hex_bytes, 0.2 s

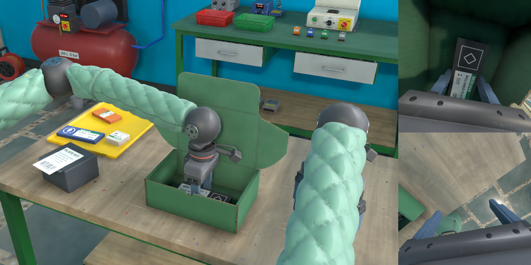R 249 551 627, 0 100 0, 65 0 -76, 110. L 11 678 867, 0 100 0, -42 0 -91, 59. Base. Camera 707, 0 49 87, 100 -1 0

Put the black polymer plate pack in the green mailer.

80080080080080080000080080487D80080080083D800800800
